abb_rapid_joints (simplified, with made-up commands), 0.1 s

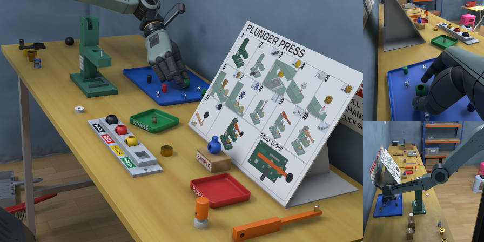R joints 34 36 37 -53 -71 147, 526 -520 29, 29 -52 -81, -87 -49 0, 23, tips 20 27 148, 20 85 150, 8 52 89, -13 48 79. Torso joints 732. Camera -740 -1565 623, 71 58 -40, 65 -75 6
MoveAbsJ [34.4,35.6,37.4,-52.6,-70.6,146.6], v10, fine, tool0;
g_MoveTo 22.8;
Set_thumb [19.5,26.7,148.4];
Set_index [19.7,85.3,150.1];
Set_middle [8.4,51.8,89.4];
Set_ring [-13.3,48.3,79.5];
Set_torso [731.6];

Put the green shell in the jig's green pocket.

MoveAbsJ [34.4,35.6,37.5,-52.5,-70.6,146.4], v10, fine, tool0;
g_MoveTo 20.4;
Set_thumb [19.5,28.8,148.4];
Set_index [20.2,81.8,150.1];
Set_middle [8.3,52.0,88.9];
Set_ring [-13.3,48.5,79.0];
